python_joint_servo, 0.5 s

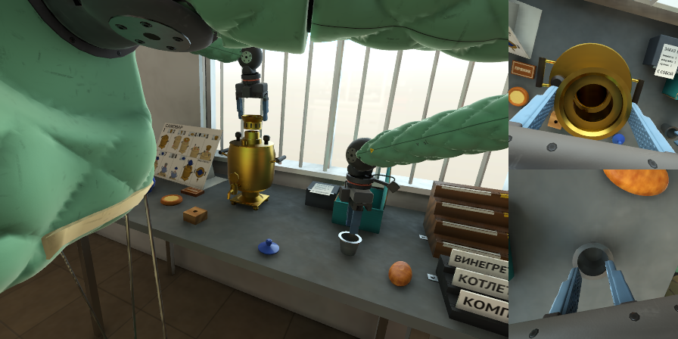R joints 77 76 -107 120 -109 67 -61, 568 -441 86, 0 1 -100, -94 -34 0, 34. L joints 106 25 -108 107 91 -74 80, 743 -31 354, 17 0 -99, -1 -100 0, 93. Torso joints 785. Base. Camera -143 -465 437, 87 41 -28, 44 -90 3
right.servo_j([1.350, 1.319, -1.862, 2.096, -1.894, 1.162, -1.066])
right.gripper.move(0.034)
left.servo_j([1.848, 0.440, -1.881, 1.861, 1.585, -1.286, 1.399])
left.gripper.move(0.093)
torso.move(0.785)
base.move(0.000, 0.000, 0.000)

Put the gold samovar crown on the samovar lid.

left.servo_j([1.834, 0.440, -1.888, 1.865, 1.566, -1.277, 1.408])
left.gripper.move(0.085)
